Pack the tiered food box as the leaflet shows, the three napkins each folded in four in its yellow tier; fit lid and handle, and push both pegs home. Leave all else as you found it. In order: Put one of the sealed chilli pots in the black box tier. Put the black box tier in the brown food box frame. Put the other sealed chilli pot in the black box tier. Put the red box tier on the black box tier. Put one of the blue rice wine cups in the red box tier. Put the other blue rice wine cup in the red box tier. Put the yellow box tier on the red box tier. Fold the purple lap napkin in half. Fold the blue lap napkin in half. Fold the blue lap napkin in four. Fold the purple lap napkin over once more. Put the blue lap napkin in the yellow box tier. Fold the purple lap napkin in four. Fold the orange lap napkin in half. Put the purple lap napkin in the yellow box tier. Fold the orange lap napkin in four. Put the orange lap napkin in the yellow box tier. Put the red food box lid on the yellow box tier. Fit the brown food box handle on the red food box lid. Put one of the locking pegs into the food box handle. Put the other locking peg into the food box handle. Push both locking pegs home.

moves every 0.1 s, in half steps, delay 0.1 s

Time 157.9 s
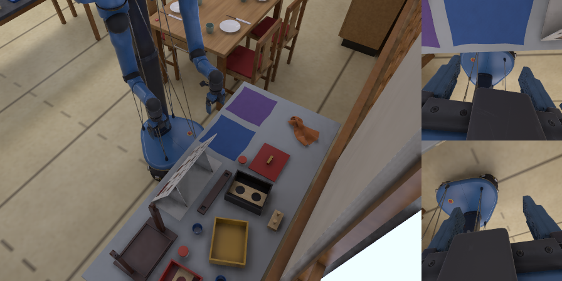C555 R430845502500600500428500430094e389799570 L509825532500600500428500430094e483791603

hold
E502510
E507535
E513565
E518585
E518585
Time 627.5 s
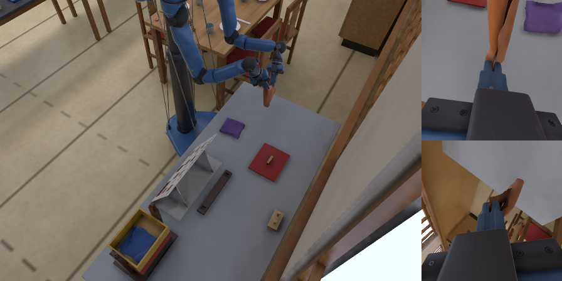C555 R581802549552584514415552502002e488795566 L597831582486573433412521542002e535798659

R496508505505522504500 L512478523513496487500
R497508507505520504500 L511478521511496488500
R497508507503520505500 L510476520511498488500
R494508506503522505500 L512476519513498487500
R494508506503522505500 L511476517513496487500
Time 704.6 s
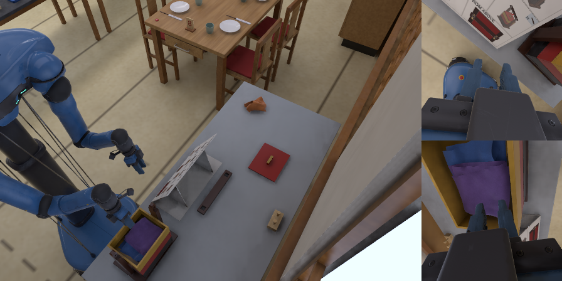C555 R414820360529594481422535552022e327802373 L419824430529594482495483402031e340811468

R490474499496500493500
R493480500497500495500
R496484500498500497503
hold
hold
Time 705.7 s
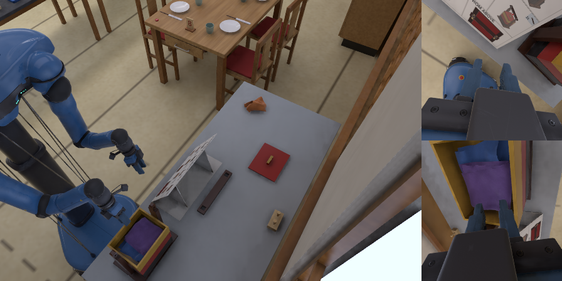C555 R411813360534591477423541549025e324804374 L419824430529594482495483402031e340811468

R461500498496490500500
R451500497493486500503
R441502496491484501500
R439504495491482501505
R437506492489480502500
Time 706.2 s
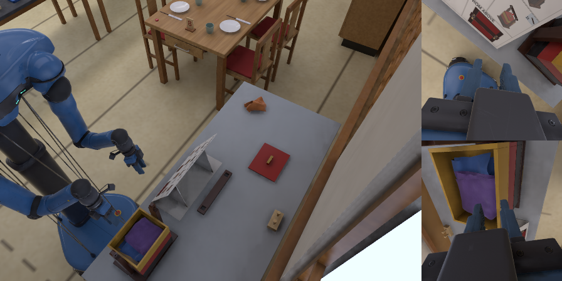C555 R399814359537590476418544537030e314807374 L419824430529594482494483402031e340811468

R439506488489478505500
R442508481490476506500
R445510475491472508500
R450512472492470510500
R455512469491472512500
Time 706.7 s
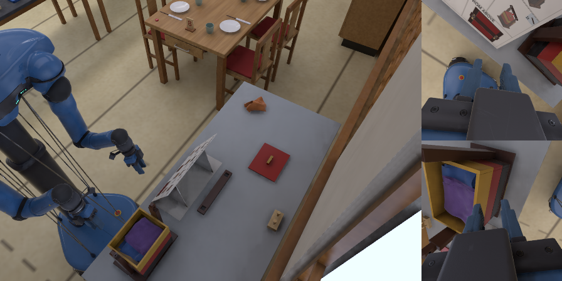C555 R381816354538590477409541509030e294811374 L419824430529594482494483402031e340811468

R459512467491472512500
R461512467491470512500
R461512467491470512500
R459512467491472512500
R459512467493472511500
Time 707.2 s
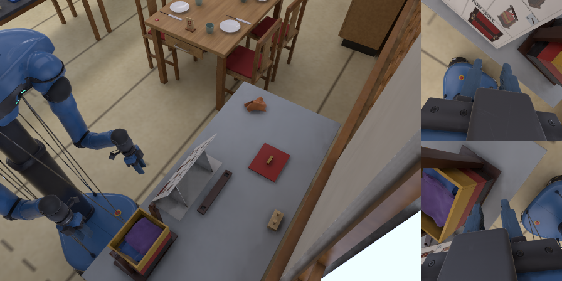C555 R370820345534592480407530480030e287811375 L419824430529594482495483402031e340811468

R461512467493472511500
R462512469493474511500
R467510473492476510500
R475506478492482507500
R481504484494486506500
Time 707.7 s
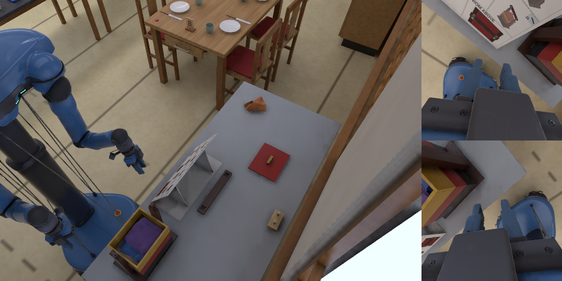C555 R361823337530594481412520458030e283811377 L419824430529594482495483402031e340811468

R489502493
R496502498
hold
hold
hold
B500502500
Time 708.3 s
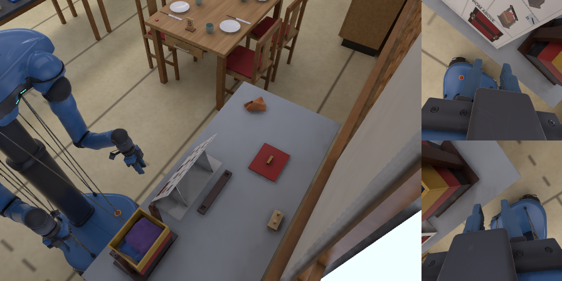C555 R359823336529594481413517454030e281811378 L419824430529594482495483402031e340811468

B500505500
B500509500
B500513500
R502498503 B501517500
B501520499
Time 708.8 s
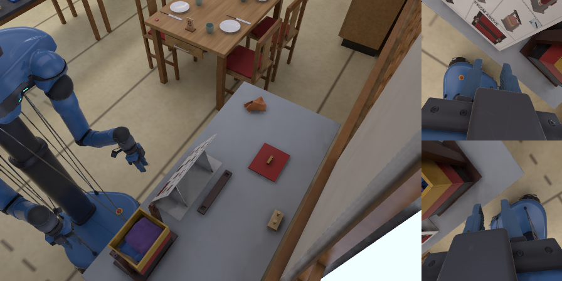C555 R361823339529594481413518454030e283811381 L421824434529594482494483402031e342811471

B501523499
B500526500
B500530500
B501533499
B501536499
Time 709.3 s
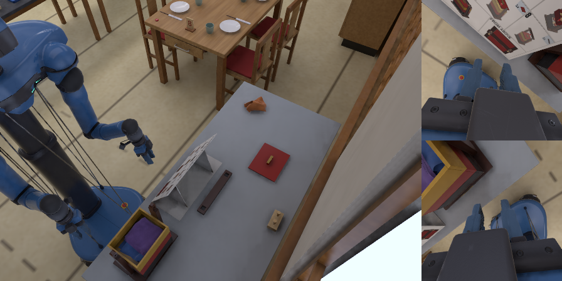C555 R370823353529594481413518454030e293811395 L430824447529594482494483402031e352811486

B501539499
B501542499
B501545499
B501547499
B501549499
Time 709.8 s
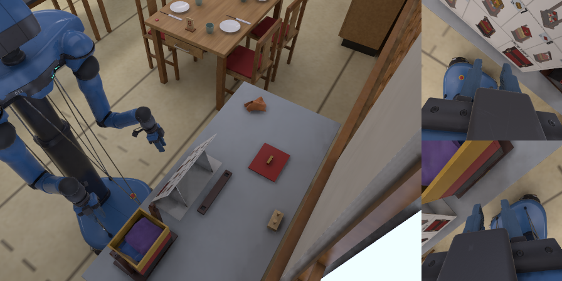C555 R383823373529594481413518454030e306811415 L444824466529594482494483402031e365811505

B501551499
B502554499
B502556499
B501557499
B501558499
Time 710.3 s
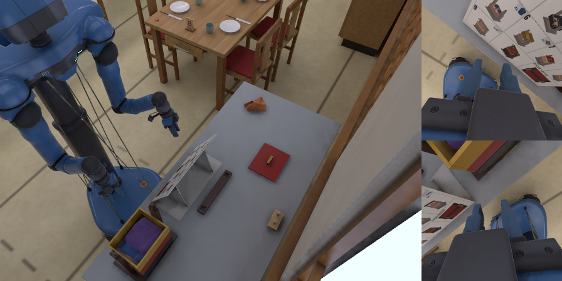C555 R400823398529594481413517455030e323811440 L461824491529594482493483402031e382811530

B502559498
B502560498
B501561499
B501562499
B502563499
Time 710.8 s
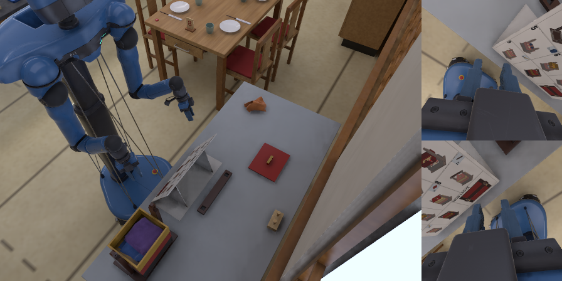C555 R418823425529594481412518455030e341811469 L480824518529594482493483402031e401811558

B502562499
B502562499
B501562498
B501561498
B502560499
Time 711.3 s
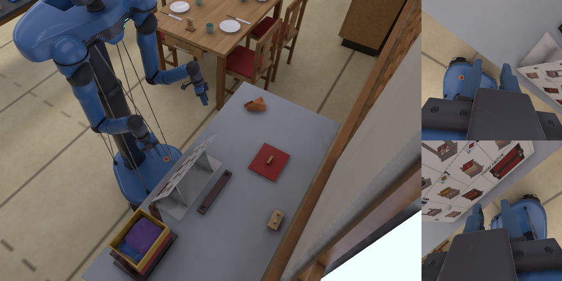C555 R435823451529594480412517456030e357811492 L498824544529594481492483402031e417811581

B502560499
B501559499
B501557499
B502555499
B502553499
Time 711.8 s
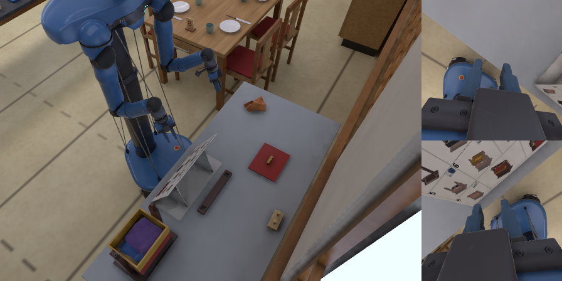C555 R454823478528594480412517456030e376811519 L516824570528594481492483402031e436811608

B501552499
B501550499
B501547499
B501544499
B501542499
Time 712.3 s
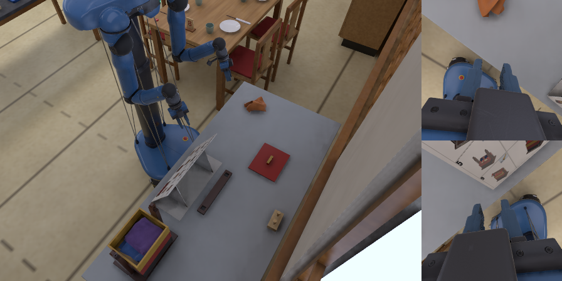C555 R469823500528594480412517456030e392811542 L532824593528594481492483402031e452811631

B501539499
B501536499
B501533499
B501530499
B500527500
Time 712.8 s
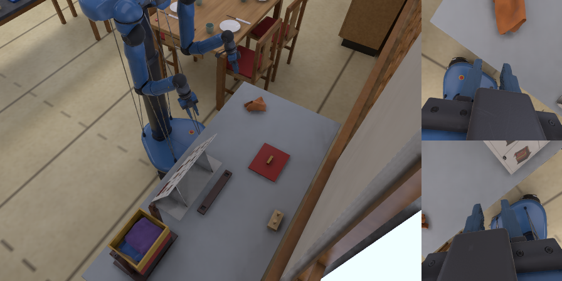C555 R481823518528594480412517457030e406811562 L545824610528594481491483402031e467811651

B500524500
B501520499
B501516499
B500513500
B500509500
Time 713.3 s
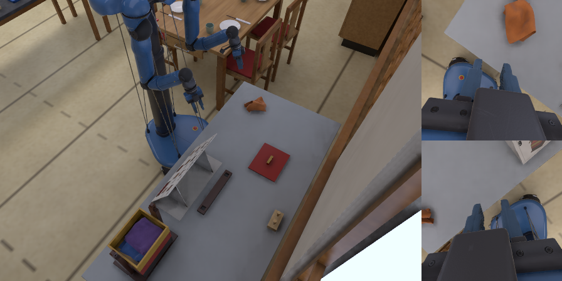C555 R487823527528594480412517457030e412811571 L551824618528594481491483402031e473811659

B500505500
B501503500
B505506500
B512512500
B520520500
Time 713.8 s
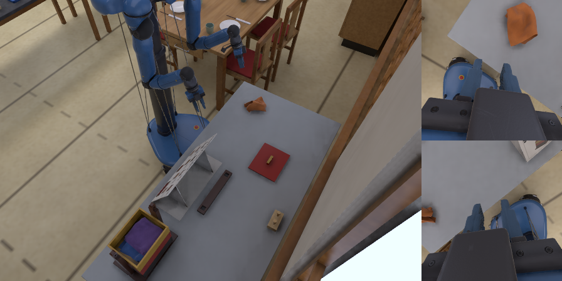C555 R489823528529594480412518457030e414811572 L553824620529594481491483402031e475811661

B527528500
B532534500
B535536499
B535537499
B534536500
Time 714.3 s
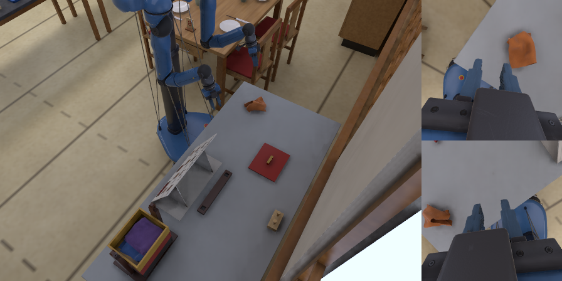C555 R517823534528594480411517457030e440811578 L580825625528594481491483402031e502811666

B531532500
B526526500
B519520500
B512513500
hold
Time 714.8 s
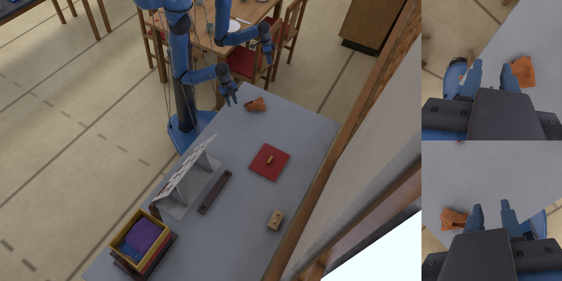C555 R535823537528594480411517457030e459811582 L599825629528594481491483402031e520811670

hold
hold
hold
hold
hold
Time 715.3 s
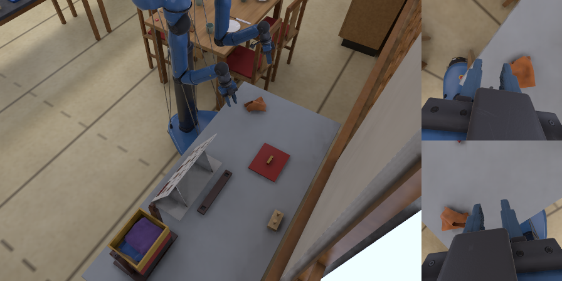C555 R533823537529594480412518457030e458811582 L597824629529594481491483402031e520811670

hold
hold
hold
hold
R503506505501496502500
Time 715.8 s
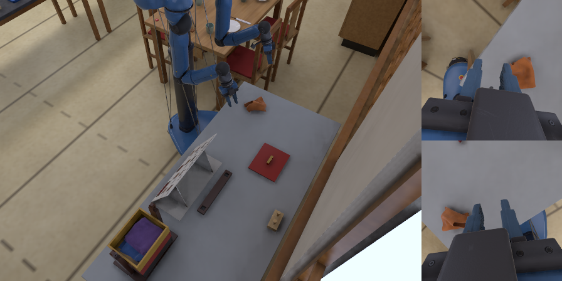C555 R534823537528594480411517457030e459811582 L598824629528594481491483402031e520811670

R510516512502494506500
R518524520502492511500
R520528523503488512500
R521532525504486514500
R520536527505484516500
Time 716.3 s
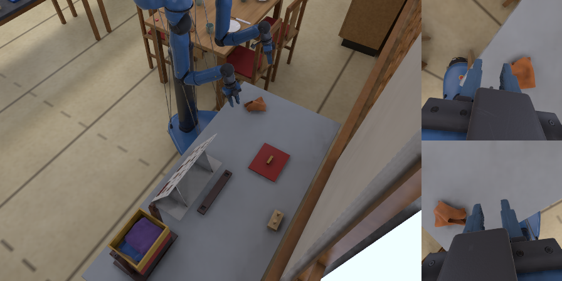C555 R538829542522596484414511450030e461811580 L598824629528594481491483402031e520811670

R521538529505484516500
R523538531505484516497
R524536530504484514500
R524536530504484514500
R523536528504484514500
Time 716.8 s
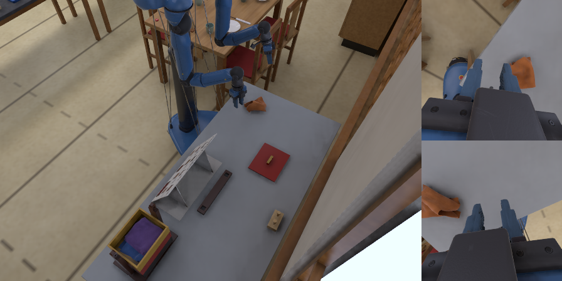C555 R545841550508599491423501437027e469811577 L598824629528594481491483402031e520811670

R523536528506486513500
R522536526505486511500
R523536523504486509500
R521534522502488506500
R519530521501490504500
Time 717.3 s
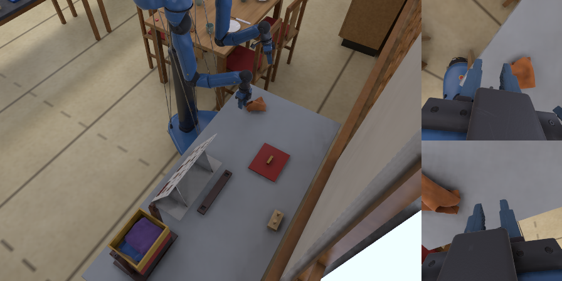C555 R551850557499600495431496428027e475811576 L598824629528594481491483402031e520811670

R517528518502492503500
R514526515501494502500
R513524513500494500500
R513524513500494500500
R513524513502494499500
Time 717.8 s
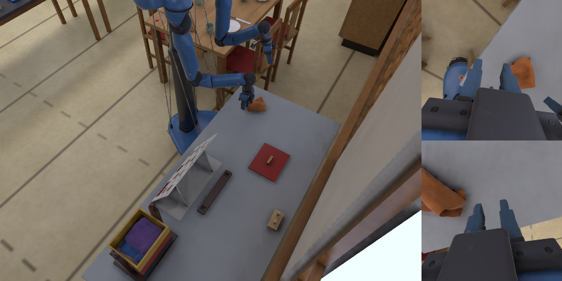C555 R555858561496600496437494423027e479810576 L598824629528594481491483402031e520811670

R513522513502494499500
R513522513500494500500
R513522513500494500500
R513522513499494498500
R513522513499494498500
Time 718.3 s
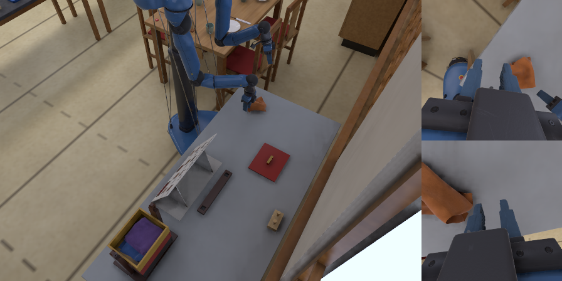C555 R559864565497600496441495419027e482810576 L598824629528594481491483402031e520811670

R510524512500494500500
R509524511
R507522507500498500500
R506520506
R505518504502498499500
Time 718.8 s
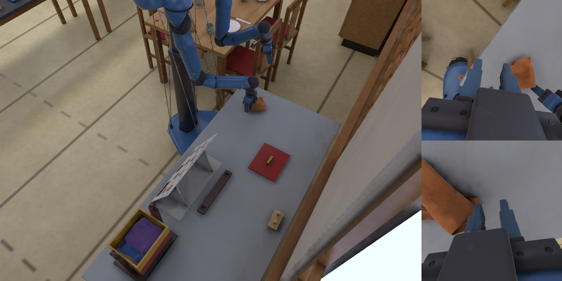C555 R562872568497600495444494417027e484809577 L598824629528594481491483402031e520811670

R503516505
R502516503500500500500
R502516503
R502514503
R502512503
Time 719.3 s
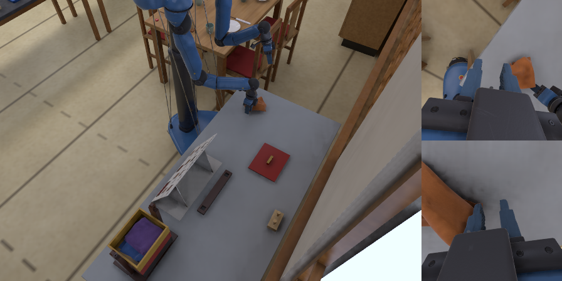C555 R563876568497600496445495417027e485809577 L598824629528594481491483402031e520811670

R502510503
R501508502
hold
hold
hold
hold
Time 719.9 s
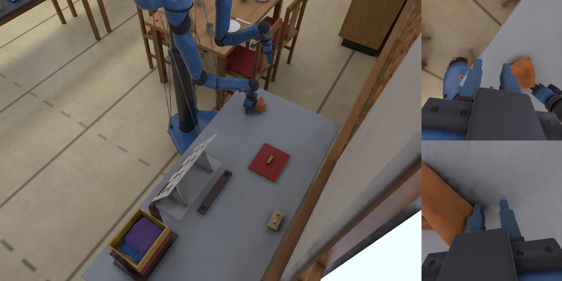C555 R563878569497600496445495417027e486809577 L598824629528594481491483402031e520811670

R500502500
hold
R501504502
R501506502
R500508500
R500508500
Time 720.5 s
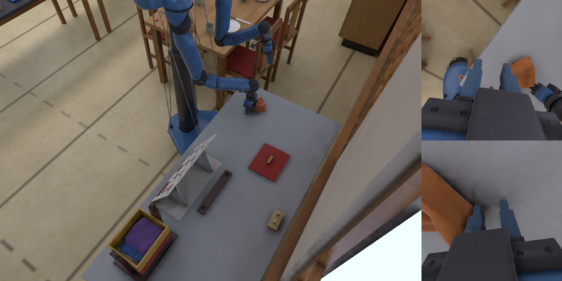C555 R564879569497600496445495417027e486809577 L598824629528594481491483402031e520811670

hold
R501502502
hold
R498502501
hold
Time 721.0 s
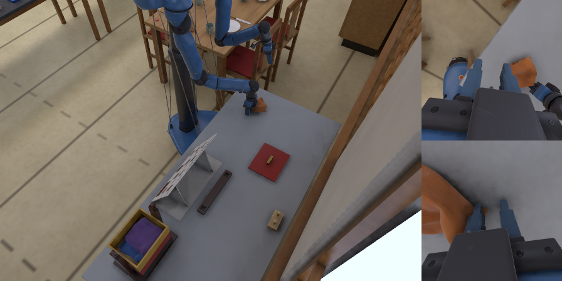C555 R564880569497600496445495417027e487808577 L598824629528594481491483402031e520811670

hold
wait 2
R500502500
hold
R500502500
R500504500
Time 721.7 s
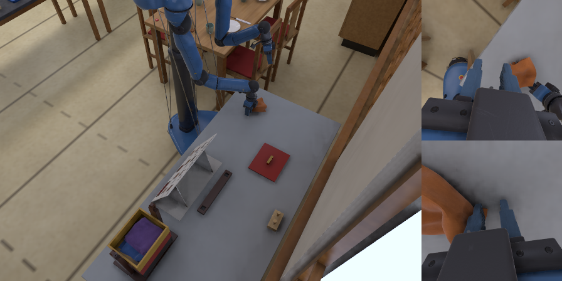C555 R564881569497600496445495417027e487808577 L598824629528594481491483402031e520811670

R500504500
R499504498
R498504494500504500500
R495504489500508500500
R495504484498512501500
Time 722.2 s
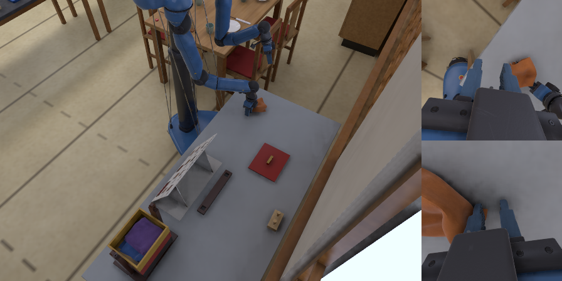C555 R564881569497600496443495418027e487808577 L598824629528594481491483402031e520811670

R492504481498514501500
R490504478500516500500
R488502474500518500500
R490502473498520501500
R491504475498520501500
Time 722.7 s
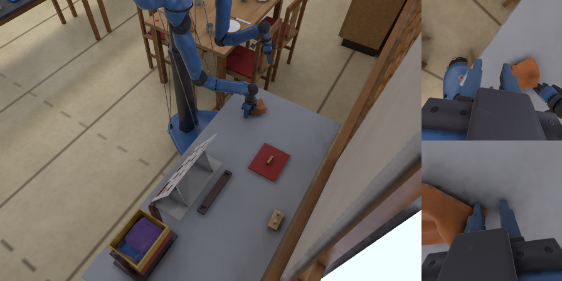C555 R561881563497600497430495428027e485809575 L598824629528594481491483402031e520811670

R489504476498520501500
R489504476498522501500
R489502476498522501500
R489502476500522500500
R489502479500522500500
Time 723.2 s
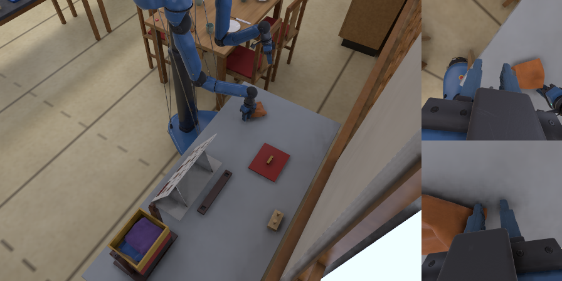C555 R559881557496600497419495442027e485809575 L598824629528594481491483402031e520811670

R489502479498520501500
R490504481498520501500
R490504481500522500500
R490504481500520500500
R491504482498518501500
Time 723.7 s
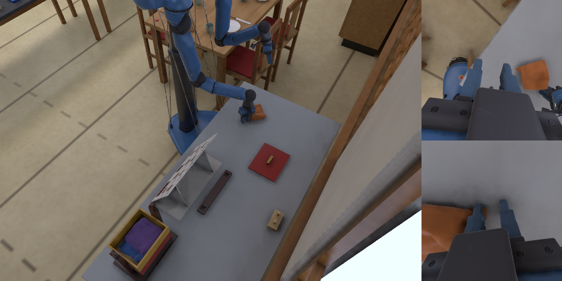C555 R556881551496600498408496461027e483809573 L598824629528594481491483402031e520811670

R493502486498514501500
R495504489498510501500
R496504493
hold
R497504499501502502500
